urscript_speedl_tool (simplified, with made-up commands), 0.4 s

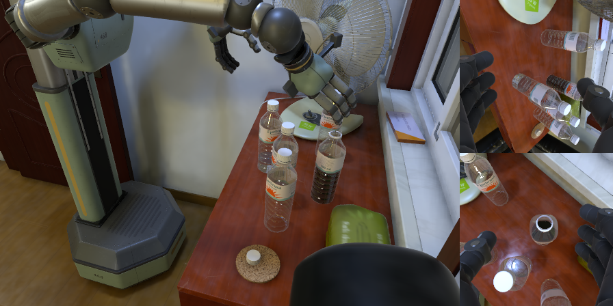R 220 348 683, 56 76 32, 52 -2 -86, 88, tips 0 -53 145, 23 52 147, 0 52 147, -23 51 147. L 44 369 1028, 64 74 -20, 64 -66 -39, 88, tips 0 54 145, 23 -52 147, 0 -52 146, -23 -52 147. Camera 1438, 0 58 81, 100 0 0

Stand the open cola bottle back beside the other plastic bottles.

right: speedl(in_tool([0.065, -0.098, -0.014, 0.00, 0.00, 0.00]), a=5)
right: rq_move(77)
right: set_thumb([0.000, 0.000, 0.000])
right: set_index([0.000, 0.000, 0.000])
right: set_middle([0.000, 0.000, 0.000])
right: set_ring([0.000, 0.000, 0.000])
left: speedl(in_tool([0.000, 0.000, 0.000, 0.00, 0.00, 0.00]), a=5)
left: rq_move(76)
left: set_thumb([0.000, 0.000, 0.000])
left: set_index([0.000, 0.000, 0.000])
left: set_middle([0.000, 0.000, 0.000])
left: set_ring([0.000, 0.000, 0.000])
